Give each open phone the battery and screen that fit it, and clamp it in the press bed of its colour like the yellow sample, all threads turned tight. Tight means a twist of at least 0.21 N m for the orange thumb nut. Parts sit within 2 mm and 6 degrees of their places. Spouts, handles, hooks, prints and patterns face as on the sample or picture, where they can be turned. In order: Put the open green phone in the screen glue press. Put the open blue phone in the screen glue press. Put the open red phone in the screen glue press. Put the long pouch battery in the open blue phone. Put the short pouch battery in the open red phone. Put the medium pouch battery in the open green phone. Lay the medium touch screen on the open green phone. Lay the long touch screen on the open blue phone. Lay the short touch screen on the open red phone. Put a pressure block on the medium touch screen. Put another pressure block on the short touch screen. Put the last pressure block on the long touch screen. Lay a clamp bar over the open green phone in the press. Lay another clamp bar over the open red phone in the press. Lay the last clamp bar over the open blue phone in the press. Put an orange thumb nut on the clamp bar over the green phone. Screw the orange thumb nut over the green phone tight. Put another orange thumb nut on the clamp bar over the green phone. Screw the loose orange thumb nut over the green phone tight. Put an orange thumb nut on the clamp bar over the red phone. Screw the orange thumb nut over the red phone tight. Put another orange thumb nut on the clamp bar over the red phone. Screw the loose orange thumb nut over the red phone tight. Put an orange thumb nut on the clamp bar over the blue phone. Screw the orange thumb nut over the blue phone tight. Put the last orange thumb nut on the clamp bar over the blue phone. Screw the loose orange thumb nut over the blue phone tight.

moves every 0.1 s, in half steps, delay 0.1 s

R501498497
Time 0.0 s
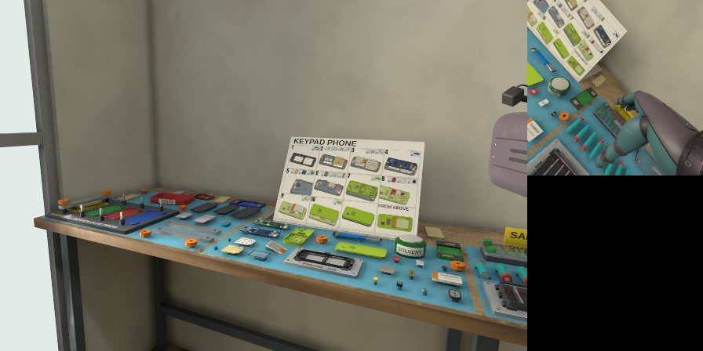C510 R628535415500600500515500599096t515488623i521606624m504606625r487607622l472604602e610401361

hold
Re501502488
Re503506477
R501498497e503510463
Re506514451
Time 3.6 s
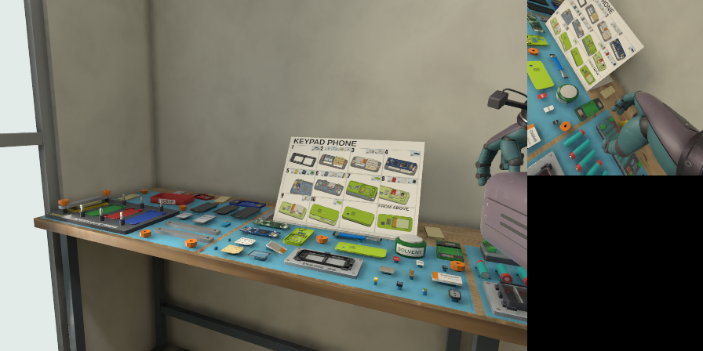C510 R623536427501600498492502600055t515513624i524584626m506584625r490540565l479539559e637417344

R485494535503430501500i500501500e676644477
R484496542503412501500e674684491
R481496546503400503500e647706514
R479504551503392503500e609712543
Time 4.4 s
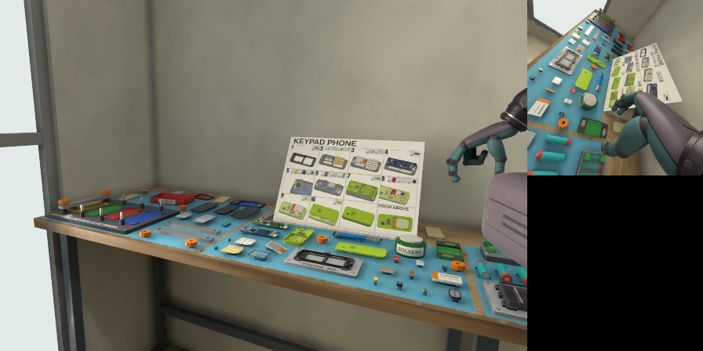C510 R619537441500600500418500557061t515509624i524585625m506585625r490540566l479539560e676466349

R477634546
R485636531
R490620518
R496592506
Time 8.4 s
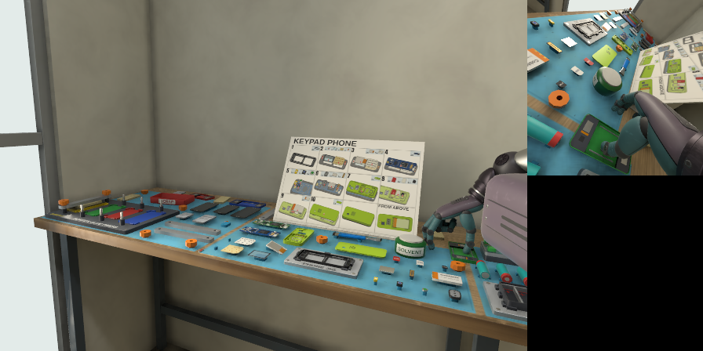C510 R614582451500600500409500541062t515508624i524585625m506585625r490540566l479539560e670498366

R499438498
R499442498
R499454498
R499466498t501500500
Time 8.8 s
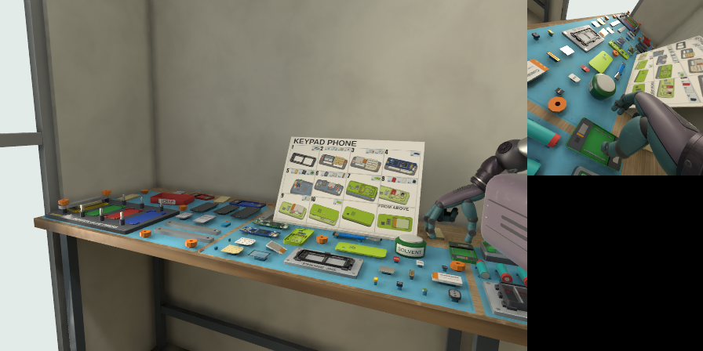C510 R614574451500600500409500541062t514508624i524585625m506585625r490540566l479539560e671493365

hold
R499488498
hold
hold
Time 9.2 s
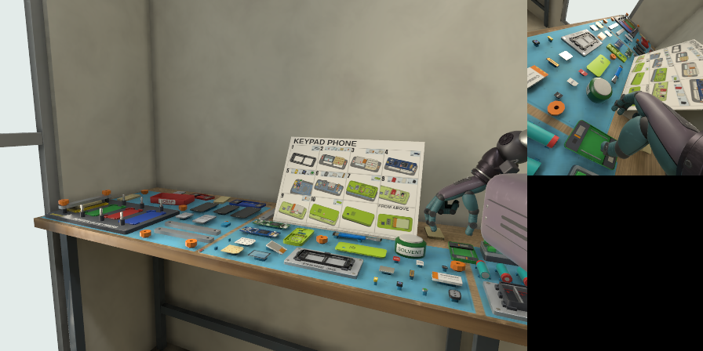C510 R614570451500600500409500541062t515508624i524585625m506585625r490540566l479539560e672490365

hold
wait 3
R501494497
R506488495
R518488492
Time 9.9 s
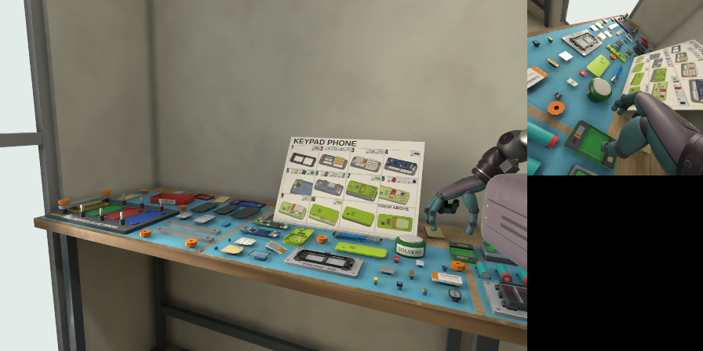C510 R615569451500600500409500541062t515508624i524585625m506585625r490540566l479539560e672490365

R531492490
R534496489
R529498491502498499500
R516498493e508510490
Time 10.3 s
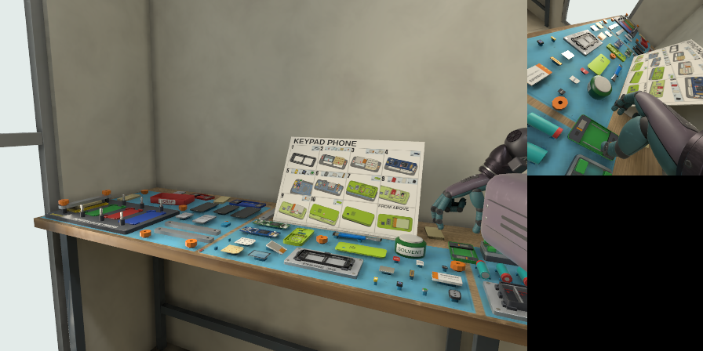C510 R619568450500600500409500541062t515508624i524585625m506585625r490540566l479539560e673490362

hold
R503500497500500500500
hold
hold
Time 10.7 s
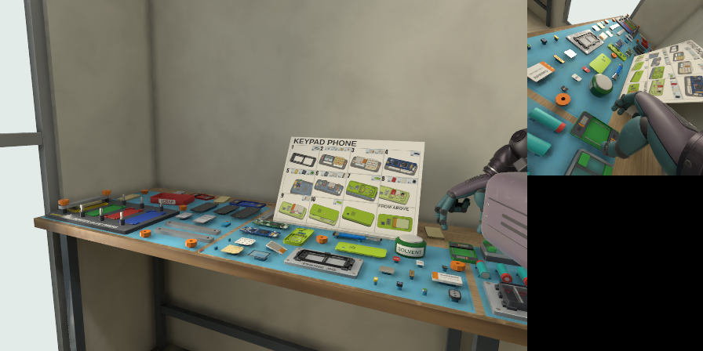C510 R620568449500600500409500541062t515508624i524585625m506585625r490540566l479539560e674491361

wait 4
R499506498
R500518500
R500540500
R500558500
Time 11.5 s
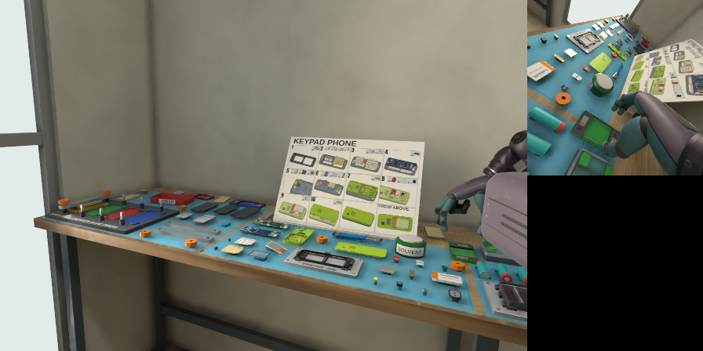C510 R620570449500600500409500541062t515508624i524585625m506585625r490540566l479539560e674491361

R499562498
R499554498
R498538496
R499524498
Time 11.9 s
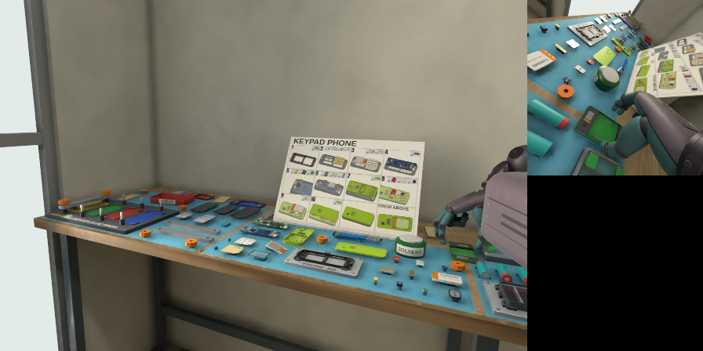C510 R620579449500600500409500541062t515508624i524585625m506585625r490540566l479539560e673496362

R499514498
hold
hold
hold
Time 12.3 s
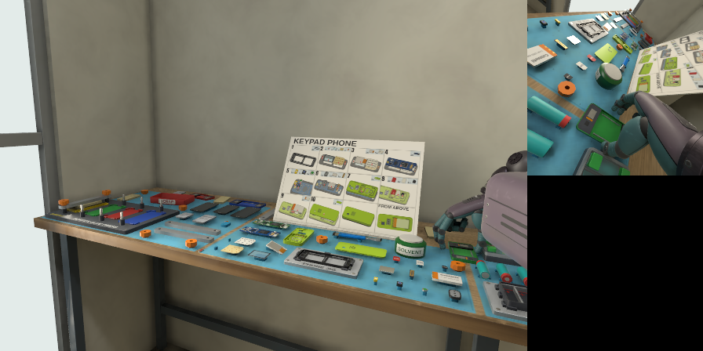C510 R620581449500600500409500541062t515508624i524585625m506585625r490540566l479539560e673498363

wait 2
R496498500t500501500
R492498501
R488498503
R488498503
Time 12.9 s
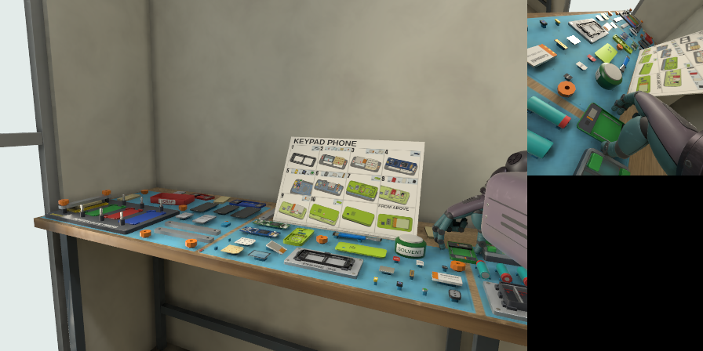C510 R620581449500600500409500541062t515508624i524585625m506585625r490540566l479539560e672498363

R488498503
R488498503
hold
hold
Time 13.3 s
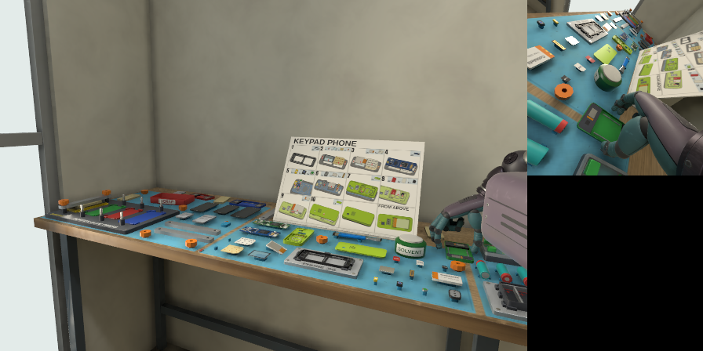C510 R618581450500600500409500541061t515508624i524585625m506585625r490540566l479539560e672498364

R505496496
R510494493
R512494492
hold
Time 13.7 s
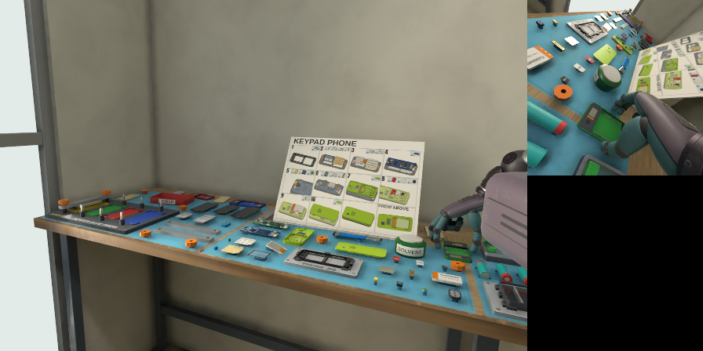C510 R618581450500600500409500541061t515509624i524585625m506585625r490540566l479539560e672498364

hold
R501498497
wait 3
R497502499500502500500
R494506501500504500500
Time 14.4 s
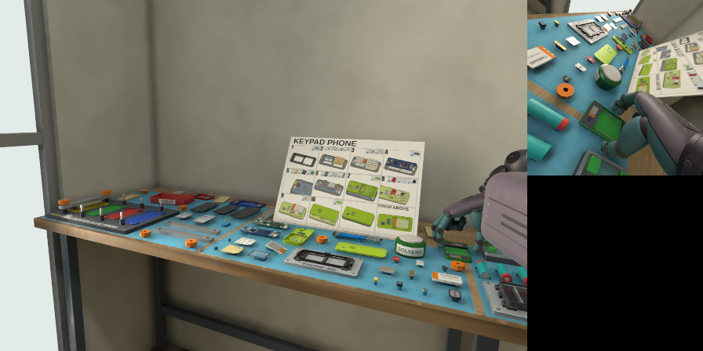C510 R619581450500600500409500541061t515509624i524585625m506585625r490540566l479539560e672497363

R494510501
R496512500
hold
R500506500
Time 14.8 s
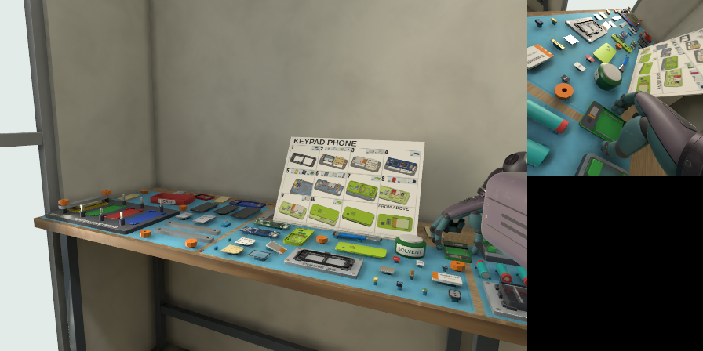C510 R619582450500600500409500542061t515509624i524585625m506585625r490540566l479539560e672498364

hold
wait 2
Rt500505500i500495500m500495500
hold
Ri500495500
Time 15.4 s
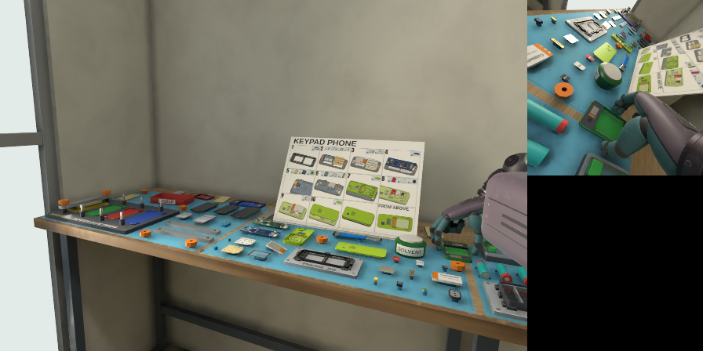C510 R619582450500600500409500542060t516509624i524584625m506585625r490540566l479539560e672498364

Rt499505500i500495500m500495500
Rt499500500i500495500m500495500
Rt500501500i500499500m500499500
Rt500507500i499498500m500499500r500500498l500500499
Rt501510499m500498499r500500497l501500497
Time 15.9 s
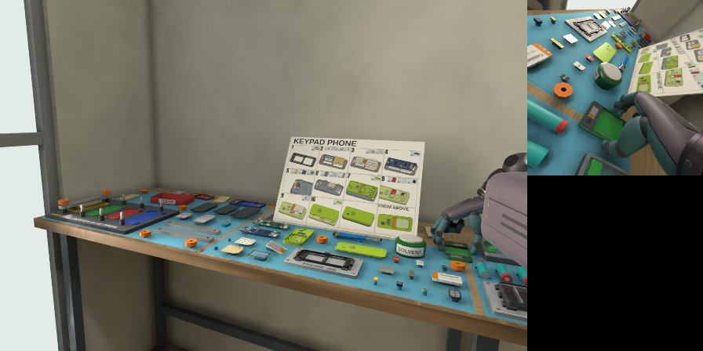C510 R619582450500600500409500542054t515510624i524580626m506580625r490540566l479539560e672498364

Rr500500497
Rt501509499i500496499m500496499r500500497l501501497
Rr500500497
Rt500508500i500495500r500500497l500500498
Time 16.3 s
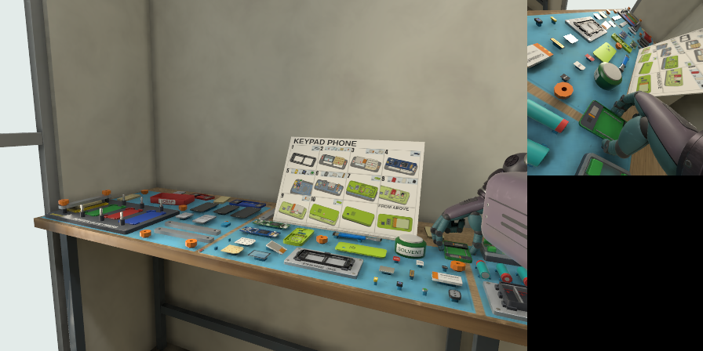C510 R619583450500600500409500542053t516512624i524580625m506581625r490540562l479540556e672498364

R498498496r500500497l500500498e501506497
R498492496
R498480496r500501498l500501498
R499466498
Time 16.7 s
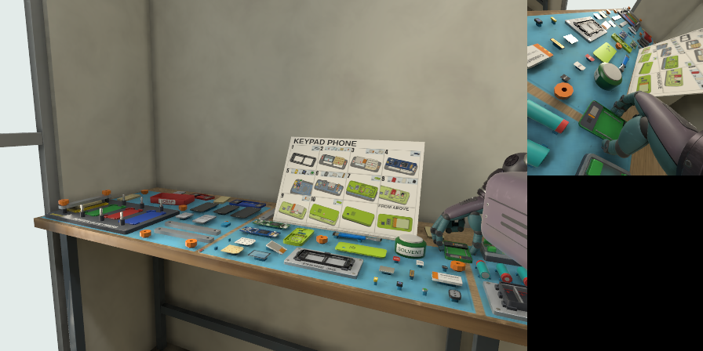C510 R619582450500600500409500542053t515512625i524580626m506580625r490540559l479540554e672499364

R494442496
R485418491r500501499l500501499
R462404480500498500500
R432408467500494500500e501434497
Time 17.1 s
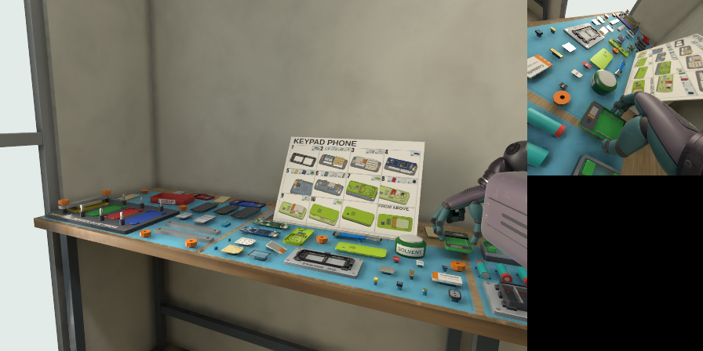C510 R618574449500600500409500542053t515512625i524580626m506580625r490541558l478541552e673494363

R402428452500490500500t501509499r499501499e496444502
R380456443500488500500
R368476437500484500500
R365490434500482500500
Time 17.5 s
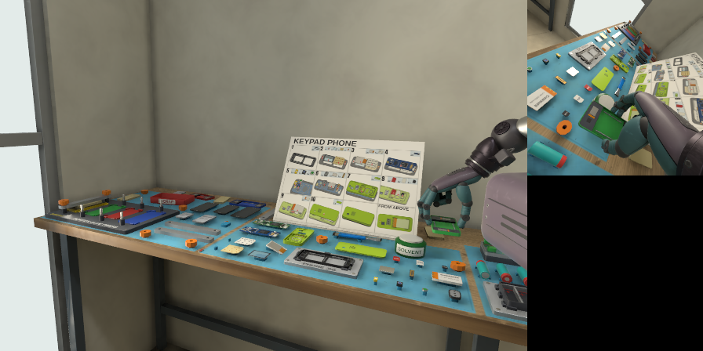C510 R604563443500600501408500538053t516512624i524580626m506580625r490542557l478542552e673484362

R363496435498482501500
R362498433498480501500e462474546
R362498433500480500500e455478551
R362498433501480502500e448476554
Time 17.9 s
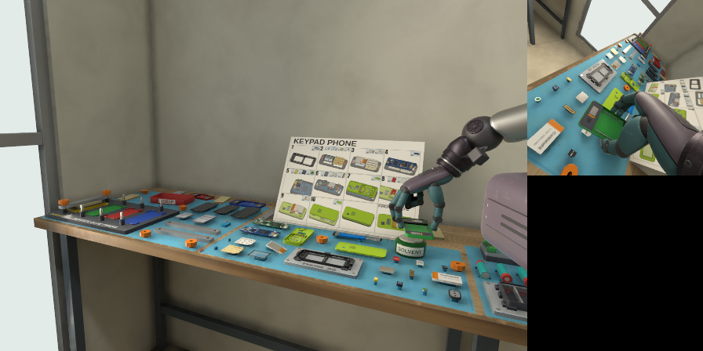C510 R583563433500600500404500529052t516512624i524580626m506580625r489542557l478542552e668479369

R362498433501482502500e439472559
R365498434501484502500e427468562
R375500438500484500500e424472561
R393498448500488500500e429474552
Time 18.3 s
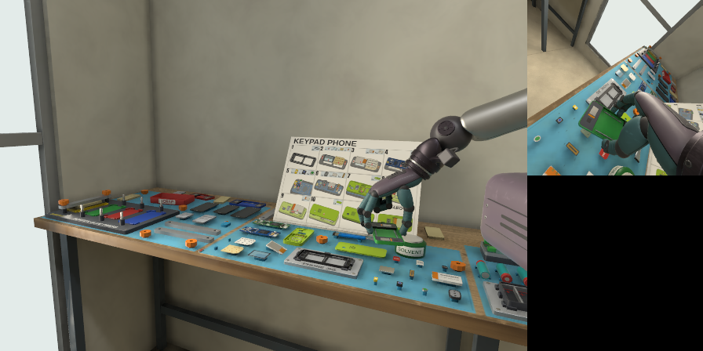C510 R562563424500600500402500520052t516512624i524580626m506580625r489542557l478542552e659474377

R423498460500492500500
R455498474
hold
hold
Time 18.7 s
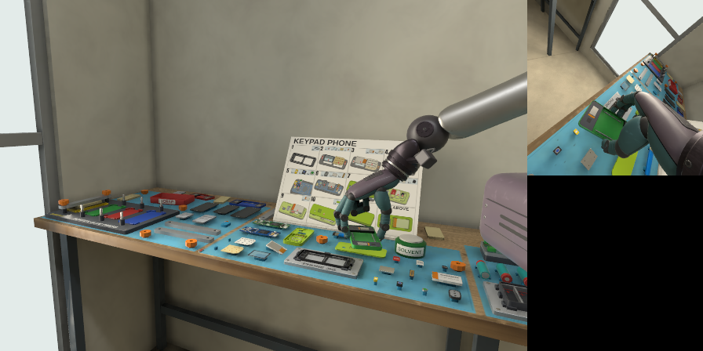C510 R550563418500600500401500515052t516512624i524580626m506580625r489542557l478542552e649470384

hold
R499498498
hold
B500501500
B501505499
B502510498
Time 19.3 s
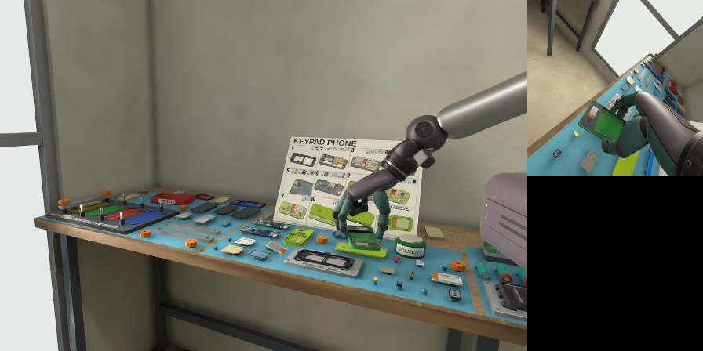C510 R549562418500600500401500515052t516512624i524580626m506580625r489542557l478542552e649470385

B503516497
B503522496
B504527495
B505532494
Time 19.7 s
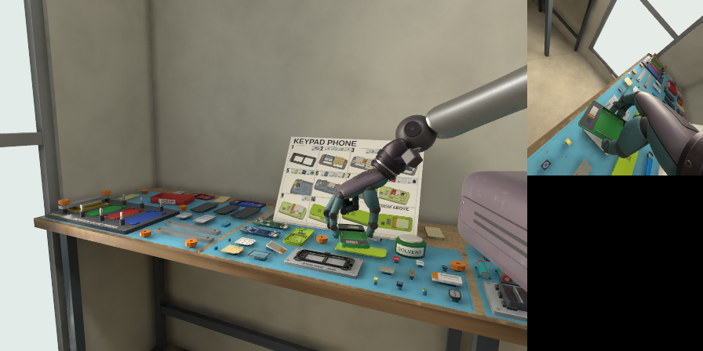C510 R543562421500600500401500516052t516512624i524580626m506580625r489542557l478542552e644470386

B506537494
B507542492
B507546491
B508551490
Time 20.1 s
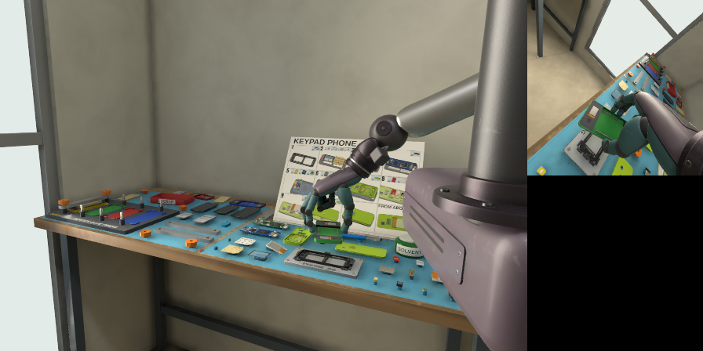C510 R531562427500600500402500518052t516512624i524580626m506580625r489542557l478542552e631470390

B509555490
B510559490
B510562489
B510565488
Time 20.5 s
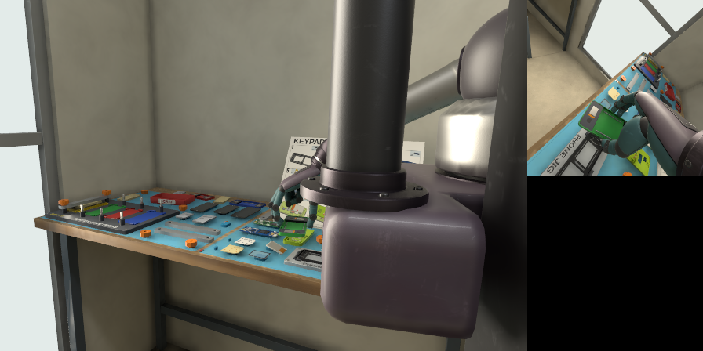C510 R512562436500600500402500521052t516512624i524580626m506580625r489542557l478542552e612470396

B511568487
B512571487
B513574487
B513575486
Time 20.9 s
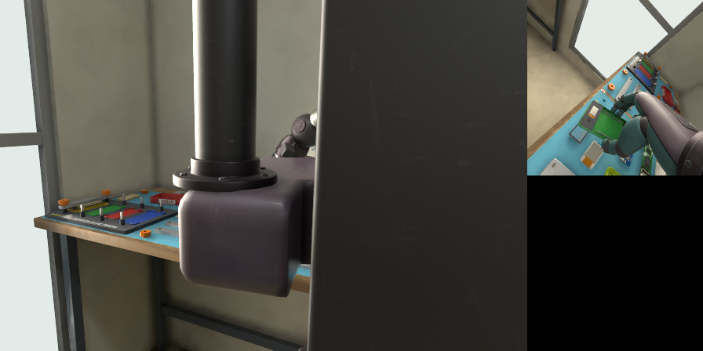C510 R490562448500600500403500524052t516512624i524580626m506580625r489542557l478542552e589470404

B513576486
B512577486
B513578486
B513578485
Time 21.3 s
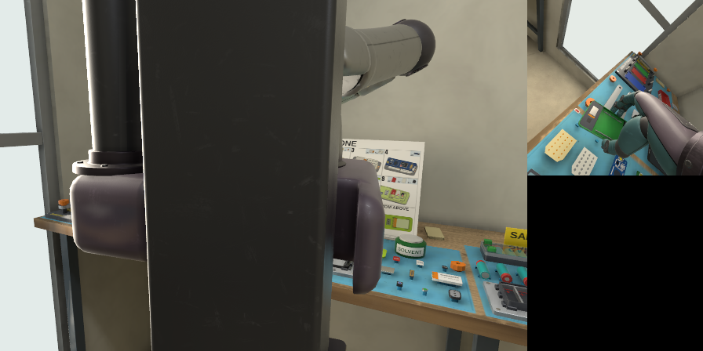C510 R466562462500600500404500528052t516512624i524580626m506580625r489542557l478542552e563470414

B513578485
B513578486
B513577486
B512575486
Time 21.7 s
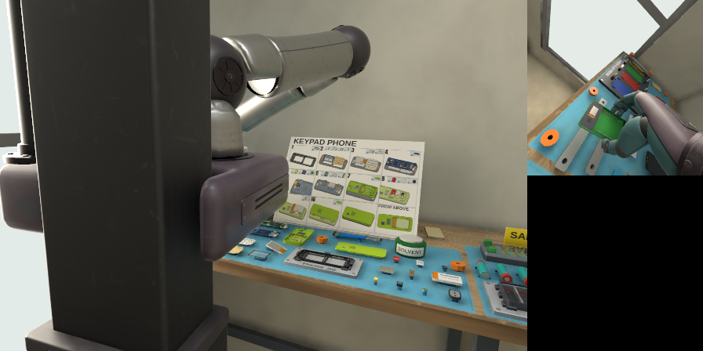C510 R442562478500600500405500532052t516512624i524580626m506580625r489542557l478542552e537470426

B512573486
B512571487
B511569488
B511566488
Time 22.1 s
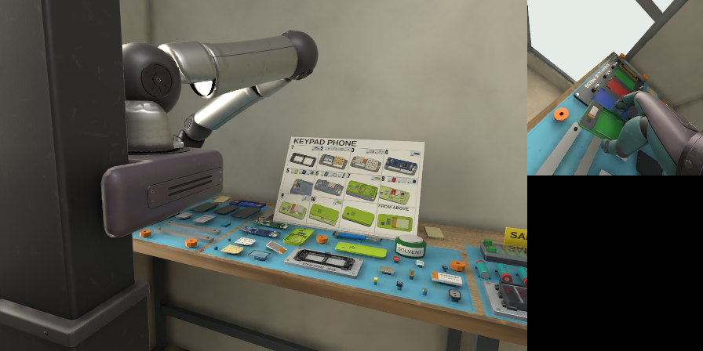C510 R420562493500600500407500536052t516512624i524580626m506580625r489542557l478542552e513470438

B510563489
B510559489
B509555490
B508551490
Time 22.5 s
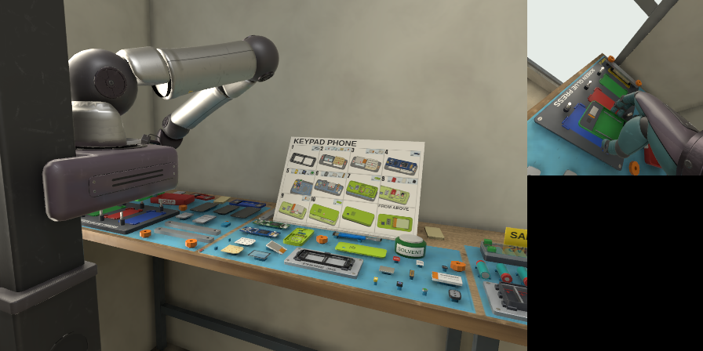C510 R402563507500600500408500539052t516512624i524580626m506580625r489542557l478542552e492470449

B507547491
B507543492
B506538493
B505532494
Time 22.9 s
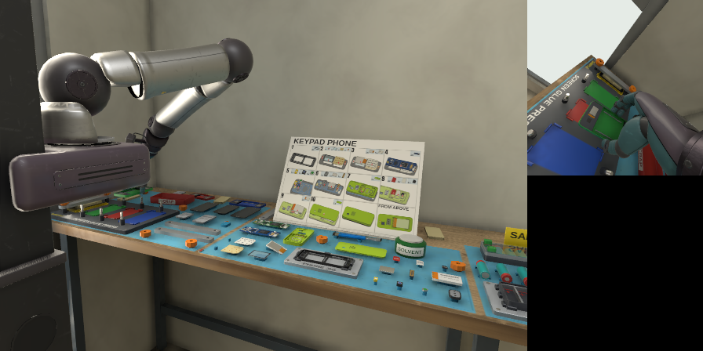C510 R389562517500600500409500541052t516512624i524580626m506580625r489542557l478542552e477470457

B504527495
B504522496
B503517497
B502511498
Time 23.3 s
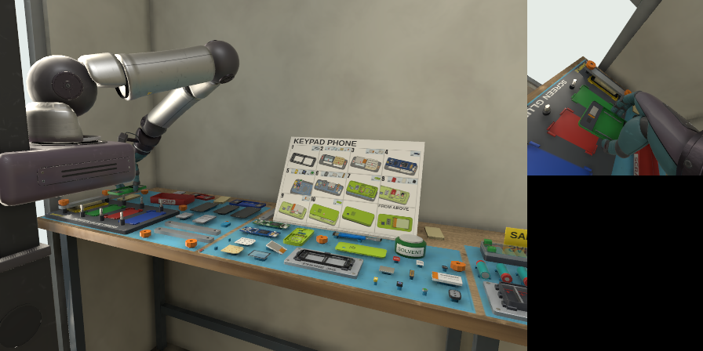C510 R381562523500600500409500542052t516512624i524580626m506580625r489542557l478542552e468470463

hold
hold
hold
hold
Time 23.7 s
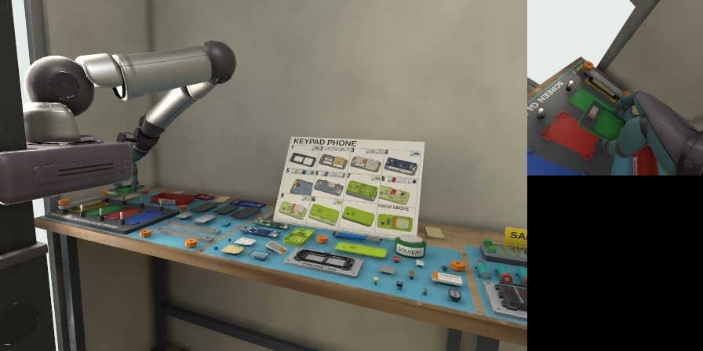C510 R380562524500600500410500543052t516512624i524580626m506580625r489542557l478542552e466470464

hold
hold
hold
R494498496
R487498495
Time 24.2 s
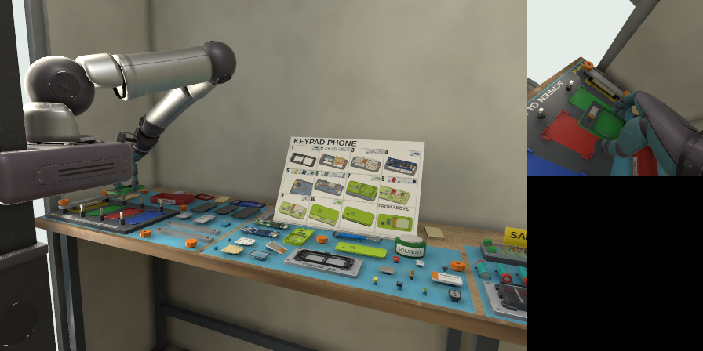C510 R380562524500600500410500543052t516512624i524580626m506580625r489542557l478542552e466470464

R472498491
R455500488
R428506482500498500500
R406518477
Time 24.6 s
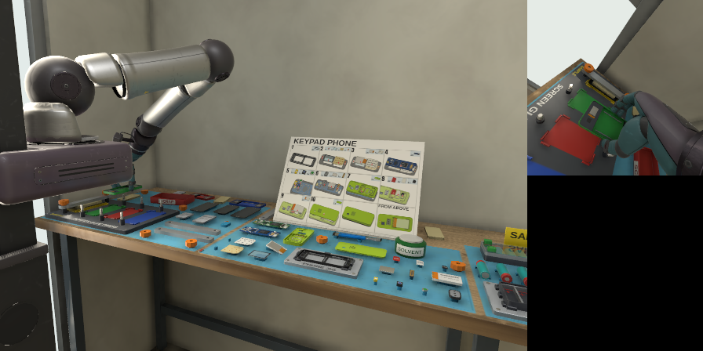C510 R377562524500600500410500543052t516512624i524580626m506580625r489542557l478542552e464468466

R413540478
R435560483
R466560489e455516542
R486548493e477522526
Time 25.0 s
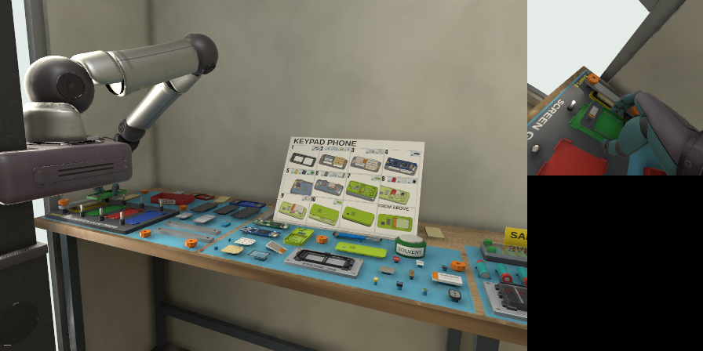C510 R364567521500600500409500542052t516512624i524580626m506580625r489542557l478542552e452464476

R496528495e492518512
Re496510506
hold
hold
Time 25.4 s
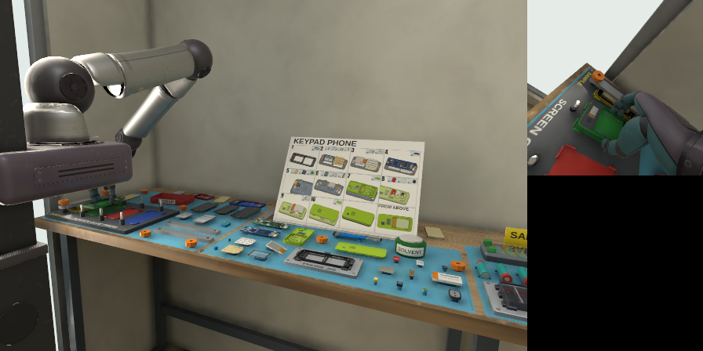C510 R362574521500600500409500542052t516512624i524580626m506580625r489542557l478542552e449466479

hold
hold
hold
R503498497
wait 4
